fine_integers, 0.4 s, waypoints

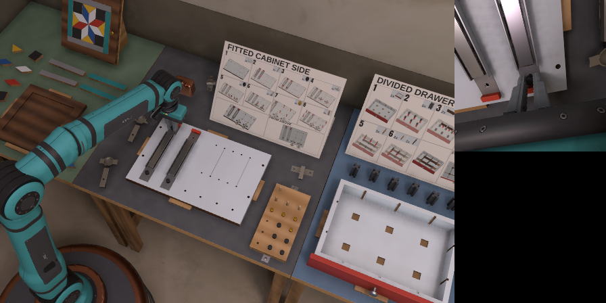R 631 -283 44, 0 0 -100, 20 98 0, 11. Camera -249 -678 1425, 51 11 -85, 21 -98 -1
63064,-28300,4425,3201,31245,46,1123

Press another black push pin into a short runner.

63097,-28260,2738,3201,31237,39,26
